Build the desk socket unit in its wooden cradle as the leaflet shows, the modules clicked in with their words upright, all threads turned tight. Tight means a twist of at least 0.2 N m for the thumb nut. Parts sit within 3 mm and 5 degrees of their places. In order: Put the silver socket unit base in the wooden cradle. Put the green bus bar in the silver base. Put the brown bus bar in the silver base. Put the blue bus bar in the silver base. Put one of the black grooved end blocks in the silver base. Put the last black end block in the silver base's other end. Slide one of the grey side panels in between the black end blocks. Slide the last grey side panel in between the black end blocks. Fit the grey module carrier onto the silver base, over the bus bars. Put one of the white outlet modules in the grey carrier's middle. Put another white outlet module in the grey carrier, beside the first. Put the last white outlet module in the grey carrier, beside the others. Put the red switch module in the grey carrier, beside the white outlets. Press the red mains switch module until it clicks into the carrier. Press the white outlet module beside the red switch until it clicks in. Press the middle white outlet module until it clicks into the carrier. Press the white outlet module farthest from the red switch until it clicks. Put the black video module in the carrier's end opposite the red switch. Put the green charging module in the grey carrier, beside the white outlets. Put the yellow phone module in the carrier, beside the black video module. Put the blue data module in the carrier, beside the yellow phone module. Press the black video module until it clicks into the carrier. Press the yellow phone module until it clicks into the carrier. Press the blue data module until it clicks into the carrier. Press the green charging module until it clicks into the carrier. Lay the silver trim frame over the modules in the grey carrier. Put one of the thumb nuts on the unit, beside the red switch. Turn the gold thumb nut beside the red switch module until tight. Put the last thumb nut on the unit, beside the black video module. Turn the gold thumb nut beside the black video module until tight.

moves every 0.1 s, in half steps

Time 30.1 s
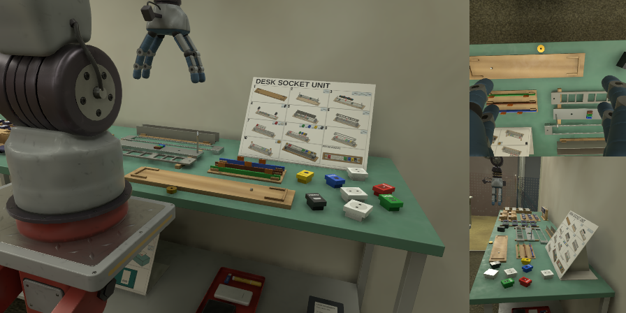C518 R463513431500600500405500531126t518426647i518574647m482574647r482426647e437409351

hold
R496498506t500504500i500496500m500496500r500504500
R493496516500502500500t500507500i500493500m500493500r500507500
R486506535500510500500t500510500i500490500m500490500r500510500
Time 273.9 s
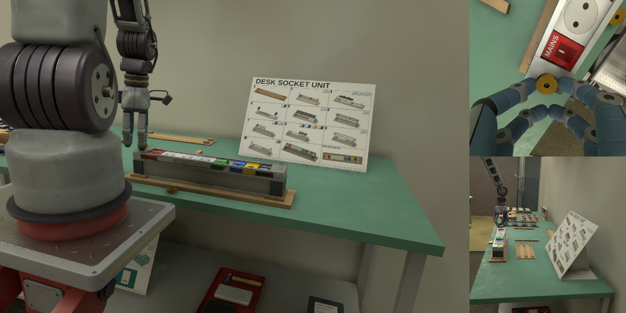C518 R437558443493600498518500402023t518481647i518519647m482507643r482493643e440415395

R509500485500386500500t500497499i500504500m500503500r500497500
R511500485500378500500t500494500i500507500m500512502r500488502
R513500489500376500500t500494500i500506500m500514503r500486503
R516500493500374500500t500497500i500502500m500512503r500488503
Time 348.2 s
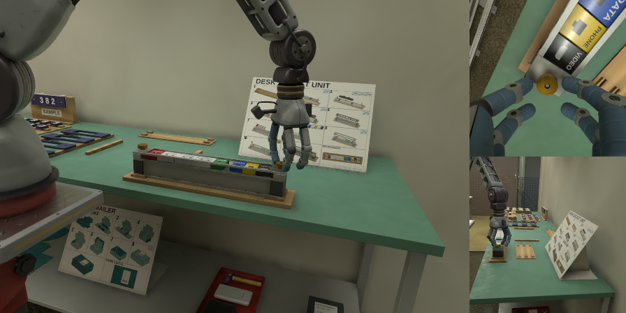C518 R534558418506600502471500596034t518475647i518525647m482524646r482476646e465433393

R493500514500382500500
R489500513500382500500
R484500509500382500500
R484500505500392500500
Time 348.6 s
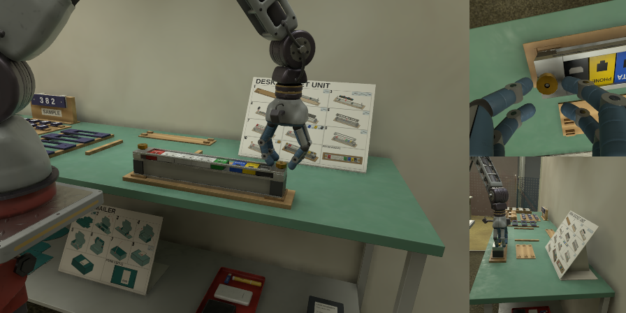C518 R532558421503600506410500544034t518475647i518525647m482524646r482476646e465432393

R488500503500410500500
R492500500500438500500
R496500500500470500500
hold
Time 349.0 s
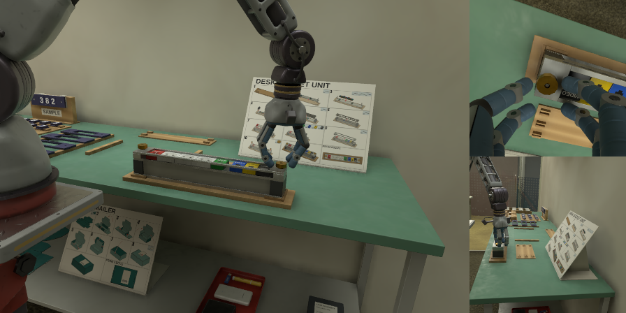C518 R530558421500600507400500499034t518475647i518525647m482524646r482476646e465432393

hold
Rt500502500i500498500m500499500r500501500
R502500502500502500500t500505500i500495500m500495500r500505500
R502500502500504500500t500505500m500492500r500504500
R502500500500506500500t500505500i500495500m500496500r500504500
R502500500500516500500t500505500i500495500m500496500r500504500
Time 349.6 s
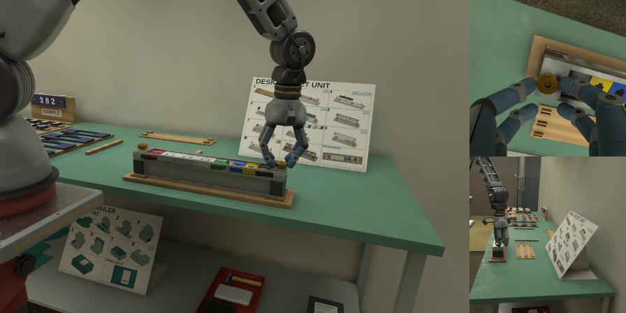C518 R531558421500600507400500501024t518480647i518520647m482519646r482480646e465433393

R504500500500532500500t500505500i500495500m500496500r500504500
R508500500500554500500t500500499i500500499r500504500
R510500497502572500500t500505498i500494497m500495498r500504498
R510500495502580500500t500511496i500484494m500488495r500512495
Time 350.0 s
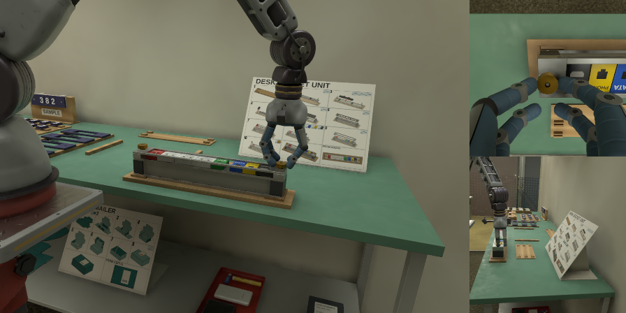C518 R532558421502600506404500528022t518481647i518519647m482515646r482483646e465433393

R510500493500582500500t500517493i500476490m500480490r500520491
R510500491500582500500t500518492i500475489m500482491r500518491
R508500492500584500500t500519492i500475489m500488494r500513494
R505500490500584500500m500489495
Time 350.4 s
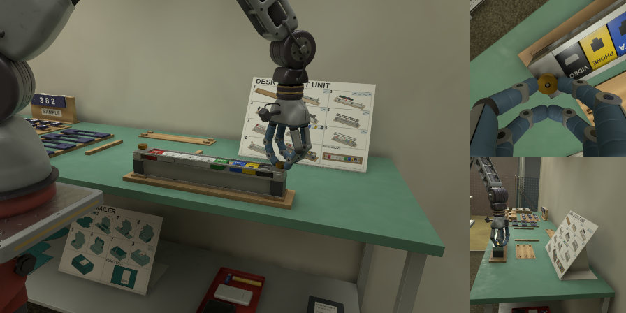C518 R534558420505600505434500575019t518483646i518517646m482505641r482494642e465433393

R505500490500582500500r500511495
R503500488500582500500
R501500488500582500500
R499500488500582500500
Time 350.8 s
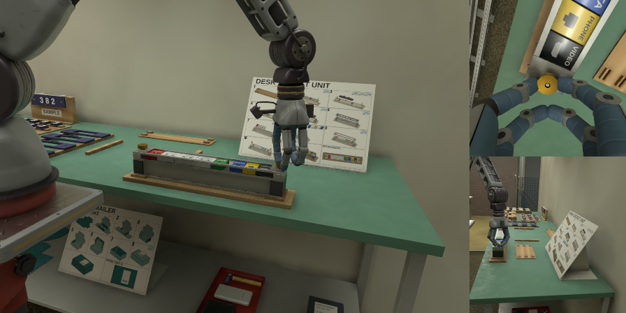C518 R535558417507600501493500600018t518483646i518517646m482505642r482494642e465433393

R497500490500584500500
R495500490500584500500
R495500490500582500500
R493500490500582500500
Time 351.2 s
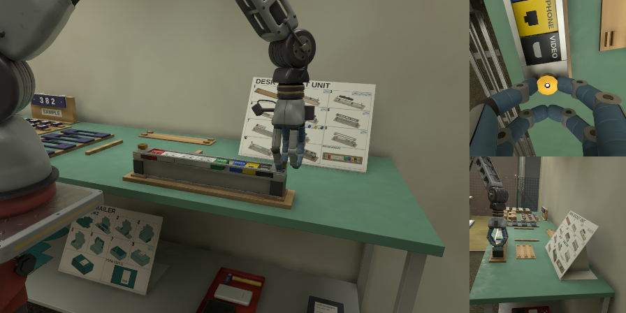C518 R534558415506600497543500591018t518483646i518517646m482505642r482494642e465433393

R492500492502584500500
R492500492502584500500
R490500495500582500500
R490500497500582500500
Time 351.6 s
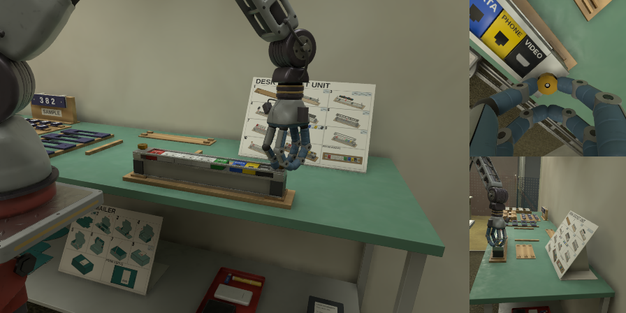C518 R533558413504600494585500553018t518483646i518517646m482505642r482494642e465433393

R488498499500582500500
R488498499500584500500
R488500501500584500500
R490500503502582500500
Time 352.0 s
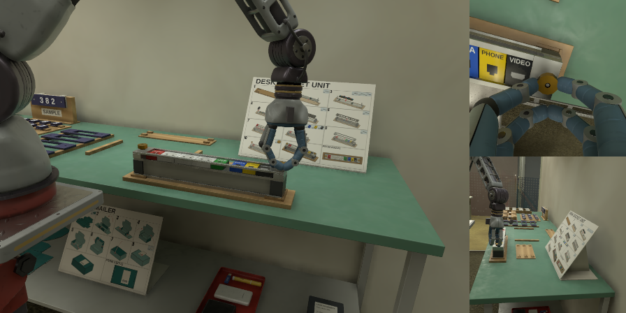C518 R530558412499600493600500491018t518483646i518518646m482505642r482494642e465433393

R490500505502582500500
R490500507500582500500
R490500507500582500500
R492498508500582500500
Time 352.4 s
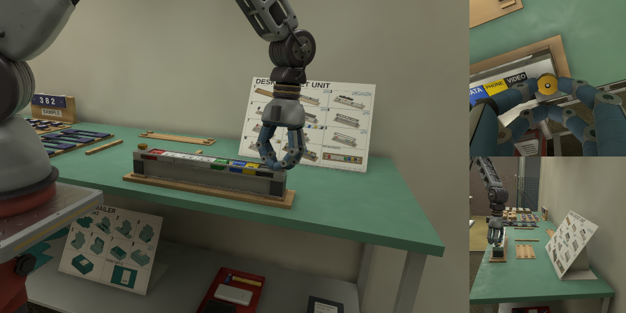C518 R528558413496600494583500444018t518483646i518518646m482505642r482494642e465433393

R492498508500584500500
R495500510500584500500i499475490
R497500512500582500500i499475490
R499500512500582500500i499475490
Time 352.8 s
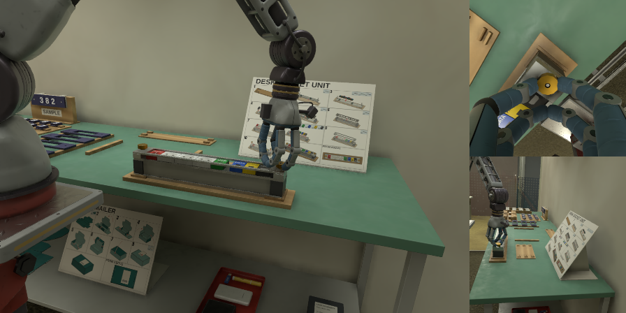C518 R526558415493600498532500405018t518483646i518518646m482505642r482494642e465433393

R499500512500582500500i499475489
R501500512500584498500i499474489
R503500512500582498500i499475489
R505500510502582500500i498475489
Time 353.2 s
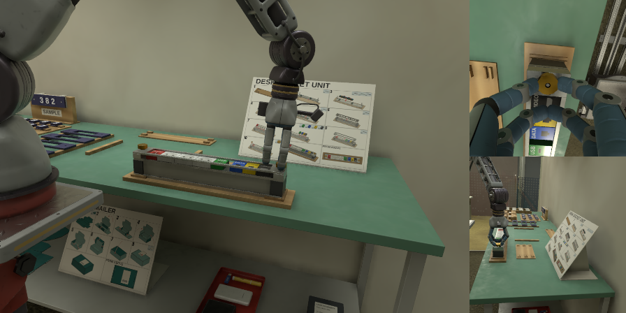C518 R526558418493600501475500403019t518484646i518518647m482505642r482494642e465433393

R505500510502582500500i498474489
R507500510500584500500i498475489
R508500508500580500500i498475489
R508500506500570500500i498475489
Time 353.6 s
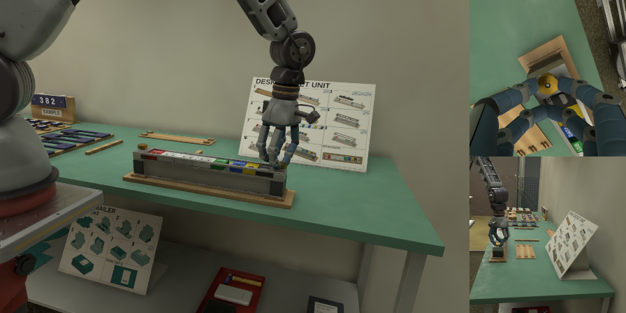C518 R527558420495600505427500432019t518483646i518518646m482505642r482494642e465433393

R506500504500556500500i498475489
R504500502500532500500i498475489
Ri498475489
R500500500500498500500t502518492i498474489
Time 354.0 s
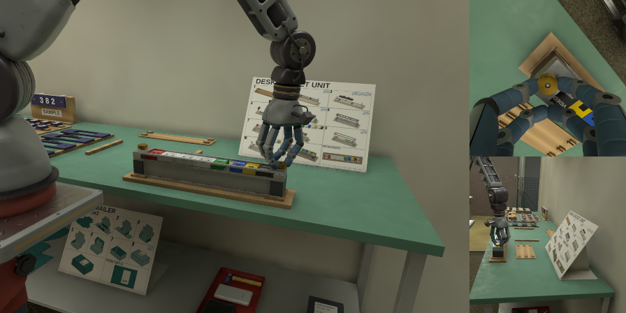C518 R528558421496600506412500452019t517483646i518518647m482505642r482494642e465433393

Ri498474489
Ri498474489
Ri497474489
Ri497474489
Rt501514494i498480492m500491496r500509496
Rt500505499i499493498m500497499r500503499
R498498498500500500500t500499500i500500501m500501500r500499500
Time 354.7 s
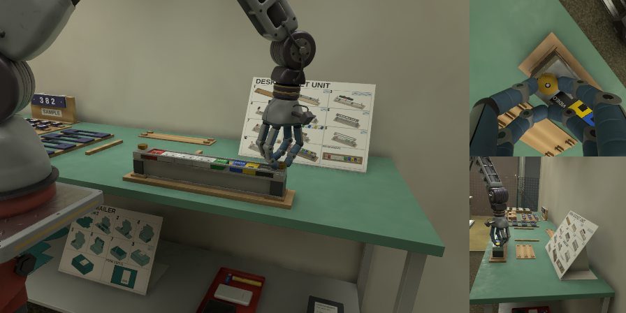C518 R528558421496600506413500451020t518482647i518519647m482506642r482493642e465433393

R498498498500498500500i500501500
R498500500500494500500
R498500498500480500500t500500499i500501499m500501499r500499499
R496500496500462500500t500498499i500503499m500503500r500497500
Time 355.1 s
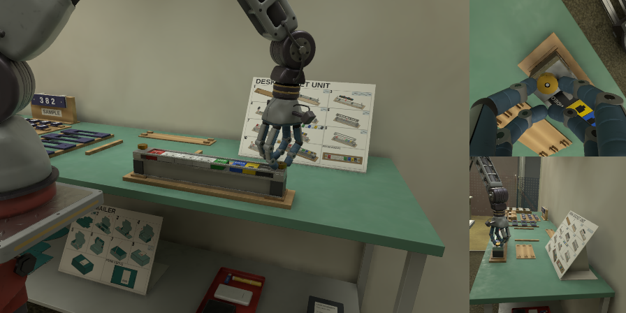C518 R528558420496600506416500445023t518481647i518520647m482507642r482492642e465433393

R494500492500436500500t500493500i500507500m500511502r500490502
R492500492500414500500i500505500m500514504r500487504
R491500488500404500500t501496500m500513503r500488503
R493500488500404500500t501500500m500509502r500491502
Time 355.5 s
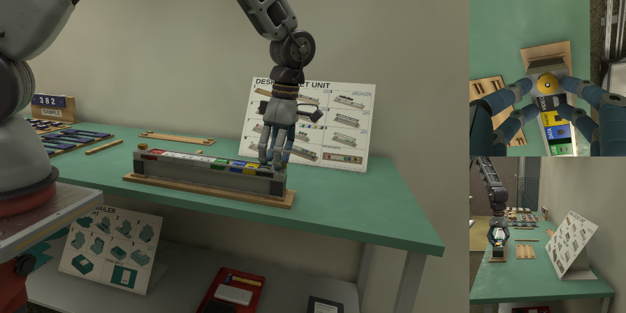C518 R526558418493600503464500407035t518474647i518525647m482520645r482479645e465432393

R497500488500416500500m500505501r500495501
R500500492500434500500m500503501r500497501
R500500494500462500500m500502501
hold
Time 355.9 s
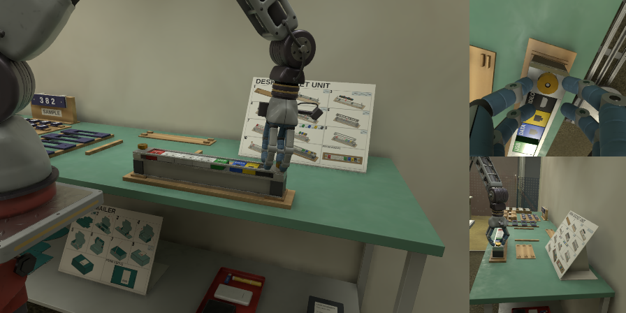C518 R526558417493600500501500400034t519475647i518525647m482524646r482476646e465432393

hold
hold
Rt500503500i500497500m500497500r500503500
Rt500505500i500495500m500495500r500504500
Rr500504500
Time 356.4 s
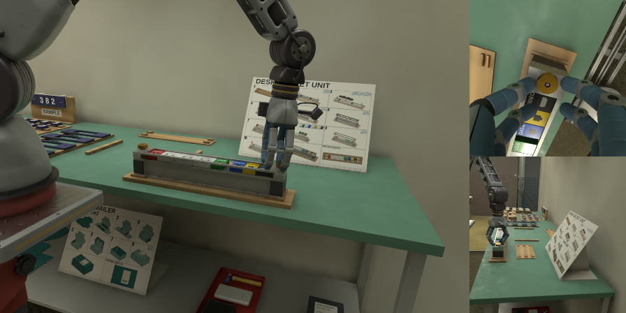C518 R526558417493600500502500400029t519478647i518523647m482523647r482478646e465432393

Rt500505500i500495500m500495500r500504500
Rt500505500i500495500m500495500r500504500
Rt500505500i500495500m500495500r500504500
Rt500499500i500499500m500495500r500504500
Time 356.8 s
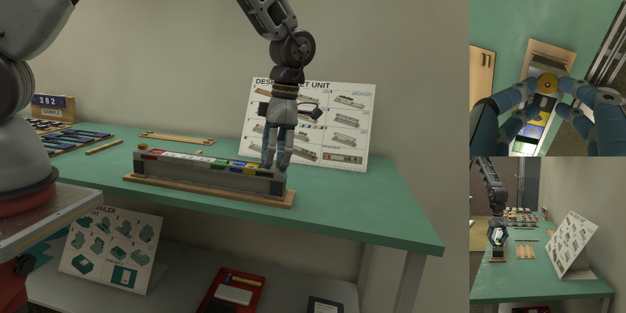C518 R526558417493600500502500400021t519482647i518519647m482516647r482483646e465432393

Ri500500499m500495500r500504500
Rm500495500r500504500
Rm500495500r500504500
Rm500495500r500504500
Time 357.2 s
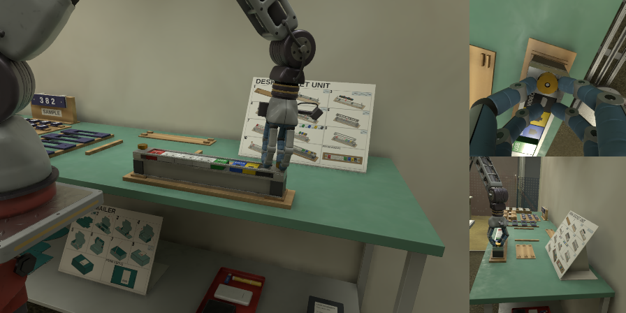C518 R526558417493600500502500400023t519480647i518520646m482511647r482487646e465432393

Rm500495500r500504500
Ri500501500m500495500r500504500
Rm500495500r500504500
Rr500504500
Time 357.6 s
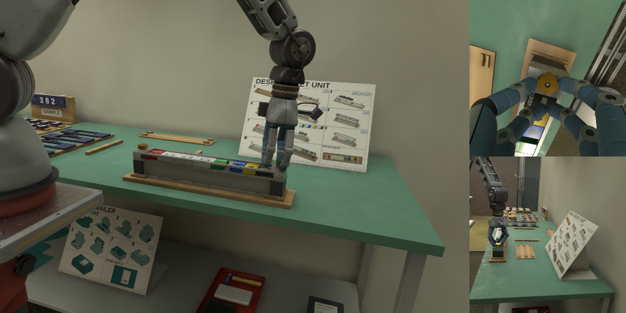C518 R526558417493600500502500400024t519480647i518520646m482506647r482491647e465432393

Rr500505500
Rt500509497i500489497m500488494r500511495
Rt500526488i500465483m500466476r500533478
Rt499500500i500501500m500499499r500503499
Rt500516493i500478490m500476486r500524487
Rt500531482i500458473m500458465r500542467
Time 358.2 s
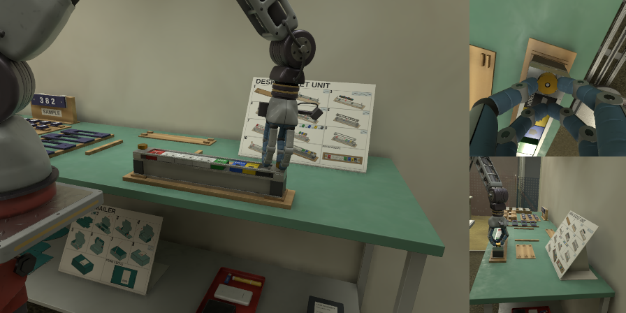C518 R526558417493600500502500400018t519484646i518517645m482504646r482495646e465432393

Rt500541471i500447456m500448446r500551448
R500500500500504500500
R500500500500512500500i500448457
R500500502500524500500t500539473m500450447
R500500502500532500500
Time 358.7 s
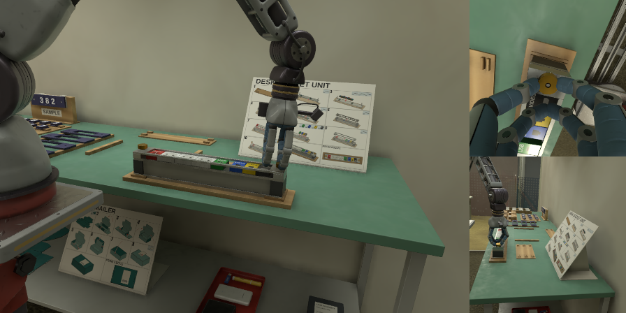C518 R526558417493600501494500400017t518485645i518517645m482503646r482495646e465433393

R500500504500538500500
R500500504500540500500
R500500504500540500500
R502500504500538500500
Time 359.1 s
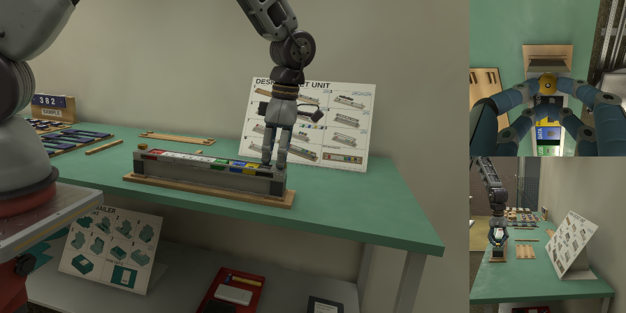C518 R526558418493600502469500405017t518484645i518517645m482503646r482495646e465433393

R500500502500530500500
R500500502500518500500
hold
hold
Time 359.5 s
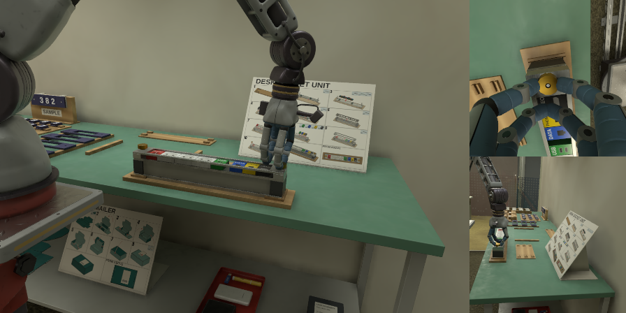C518 R526558419493600503457500410017t518485645i518517645m482503646r482495646e465433393

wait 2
Rt501522489i500468483m500468478r500532479
Rt500501500i500499500m500499500r500501500
Rt500499500i500500501m500500501r500500501
Rm500500499r500500499
Rt500500499i500500499m500500499r500500499
Rt500500499i500500499
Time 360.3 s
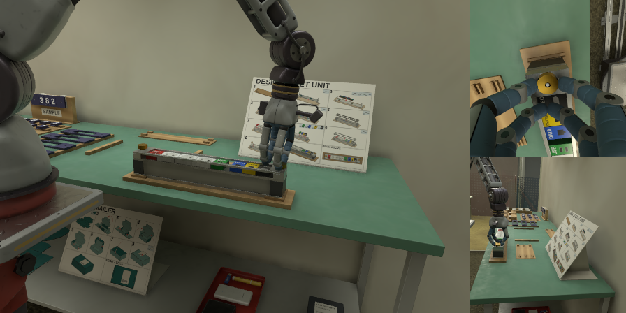C518 R526558419493600503456500410022t517481646i518520646m482506647r482492646e465433393

Rt500496499i500504499m500503499r500496499
Rt501490501i500509500m500511500r500489500
Rt501485501i500513500m500518500r500482500
Ri500512501m500521501r500481501
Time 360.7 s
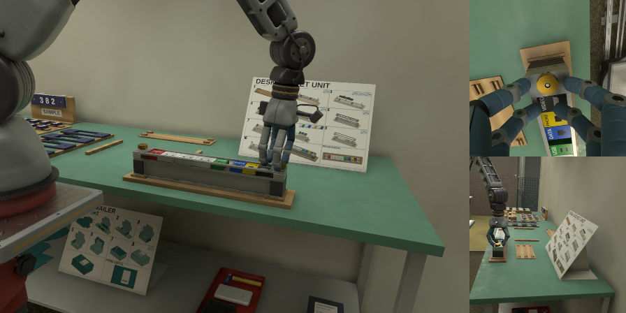C518 R526558419493600503456500410043t518470646i518529646m482518646r482480646e465433393

Rt500494501i500506501
Rt500500501
Rt500502500i500499500
R500498500t500503500i500497500
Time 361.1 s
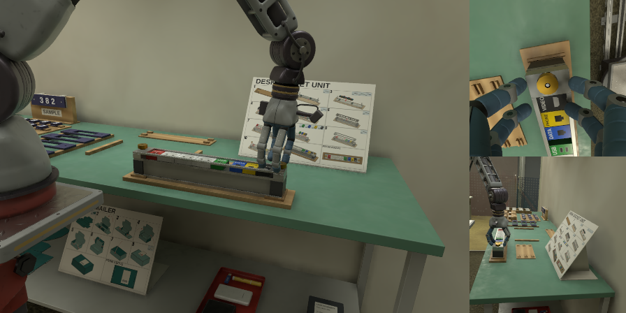C518 R526558419493600503456500410049t518468647i518533647m482529647r482471647e465433393

hold
Rt500502500
R500492500
R500480500
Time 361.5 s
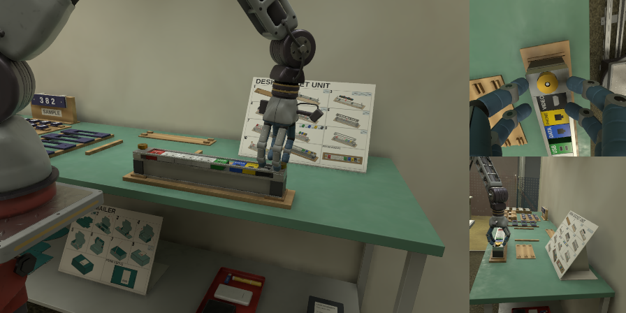C518 R526558419493600503456500410045t518470647i518530647m482530647r482470647e464432393

R502460498
R504444498
R510428497
R520420495
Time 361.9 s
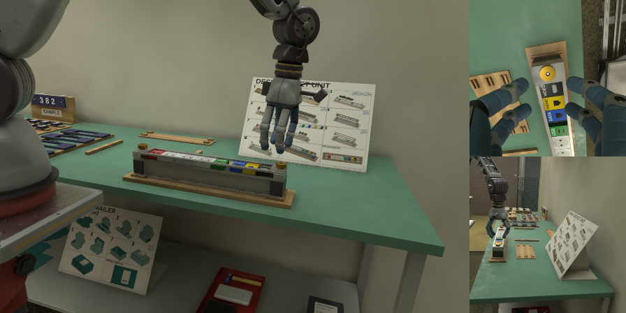C518 R528545418494600503456500410045t518470647i518530647m482530647r482470647e460429391

R527422490
R533432488
R533448488
R529464488
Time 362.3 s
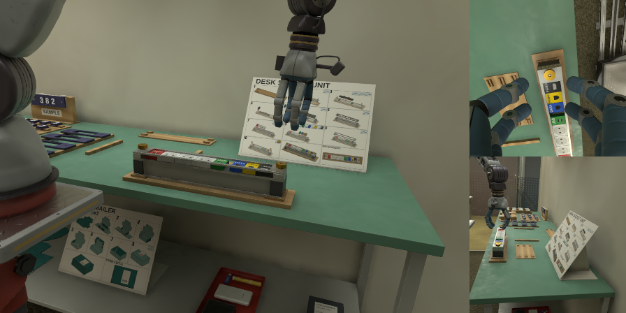C518 R534532416493600503456500410045t518470647i518530647m482530647r482470647e458427388

R518480493
R508492498
R502498500
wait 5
R498500500
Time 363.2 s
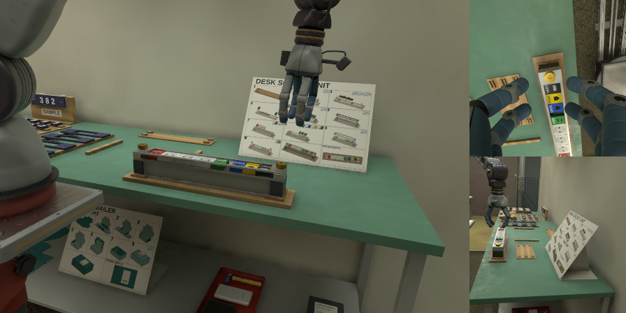C518 R536531415493600503456500410045t518470647i518530647m482530647r482470647e459427388

hold
hold
hold
hold
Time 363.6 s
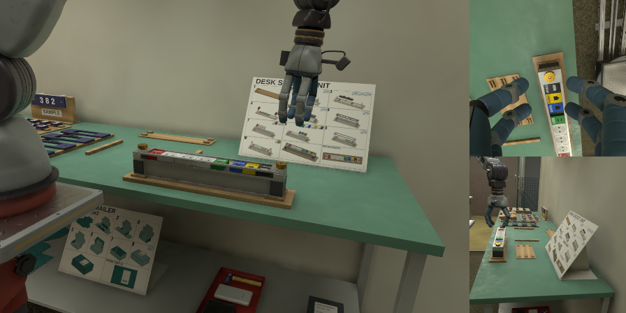C518 R536531415493600503456500410045t518470647i518530647m482530647r482470647e459427388

hold
hold
hold
hold
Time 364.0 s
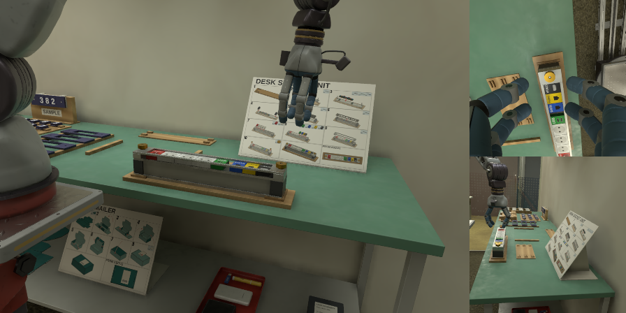C518 R536531415493600503456500410045t518470647i518530647m482530647r482470647e459427388

done
